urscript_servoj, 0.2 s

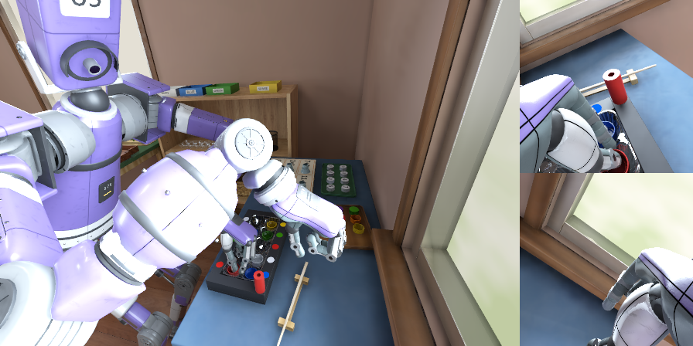R joints 100 34 -55 100 43 -91 50, 616 -124 182, 0 0 -100, 100 0 0, 22, tips 15 21 124, 16 73 126, 6 43 74, -10 40 66. L joints 100 24 -95 121 25 -80 104, 439 -68 39, -1 -26 -97, -100 6 -1, 0, tips 15 -37 125, 17 -54 126, 6 -44 67, -10 -41 60. Torso joints 337. Base. Camera 620 -419 492, -26 85 -46, 96 25 -8
servoj([1.7401, 0.5898, -0.9664, 1.7367, 0.7520, -1.5803, 0.8771]) # right
rq_move(196) # right
set_thumb([0.015, 0.021, 0.124]) # right
set_index([0.016, 0.073, 0.126]) # right
set_middle([0.006, 0.043, 0.074]) # right
set_ring([-0.010, 0.040, 0.066]) # right
servoj([1.7399, 0.4158, -1.6666, 2.1122, 0.4412, -1.3953, 1.8199]) # left
rq_move(255) # left
set_thumb([0.015, -0.037, 0.125]) # left
set_index([0.017, -0.054, 0.126]) # left
set_middle([0.006, -0.044, 0.067]) # left
set_ring([-0.010, -0.041, 0.060]) # left
set_torso([0.337])
set_base([0.000, 0.000, 0.0000])

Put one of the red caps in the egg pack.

servoj([1.7397, 0.5901, -0.9662, 1.7375, 0.7515, -1.5796, 0.8775]) # right
rq_move(195) # right
set_index([0.015, 0.073, 0.126]) # right
set_middle([0.006, 0.044, 0.073]) # right
servoj([1.7467, 0.4171, -1.6576, 2.1270, 0.4530, -1.4100, 1.8191]) # left
rq_move(240) # left
set_thumb([0.015, -0.031, 0.124]) # left
set_index([0.016, -0.061, 0.125]) # left
set_middle([0.006, -0.044, 0.070]) # left
set_ring([-0.010, -0.041, 0.063]) # left
